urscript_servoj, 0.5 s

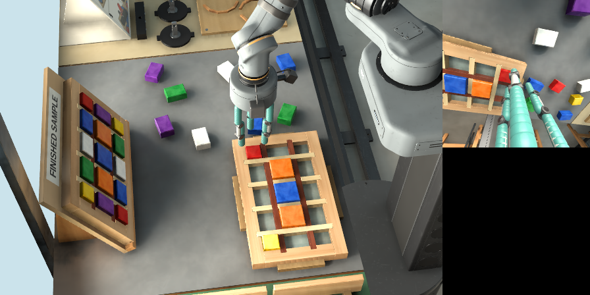R joints 65 -98 31 108 -13 47 -38, 426 55 58, 0 0 -100, 86 -52 0, 45. Torso joints 763. Base. Camera 590 1051 1351, -5 -60 -80, -99 12 -2
servoj([1.1294, -1.7134, 0.5456, 1.8856, -0.2207, 0.8253, -0.6571])
rq_move(165)
set_torso([0.763])
set_base([0.000, 0.000, 0.0000])

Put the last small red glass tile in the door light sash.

servoj([1.3747, -1.6174, 0.4913, 1.9537, -0.2178, 0.8113, -0.8095])
rq_move(166)
set_torso([0.762])
